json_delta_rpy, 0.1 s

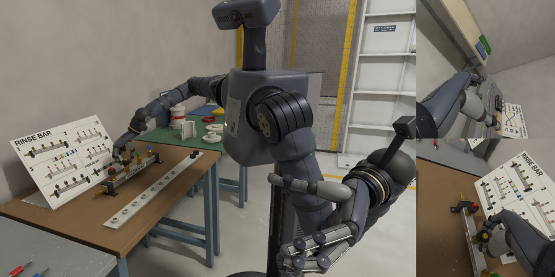R 493 -391 97, 0 1 -100, 99 15 0, 24, tips 15 25 124, 23 65 125, 6 64 126, -10 43 56, -22 42 50. L 221 495 362, 95 -30 5, -29 -90 33, 96, tips 15 12 123, 21 -106 124, 4 -106 125, -13 -107 122, -28 -104 102. Base. Camera 385 766 575, -22 -92 -33, -97 25 -3

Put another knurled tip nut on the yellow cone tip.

{"right": {"position": {"x": 0.3, "y": -0.2, "z": 0.8}, "rotation": {"roll": 0.0, "pitch": 0.0, "yaw": -2.0}, "grip": 0.10}}
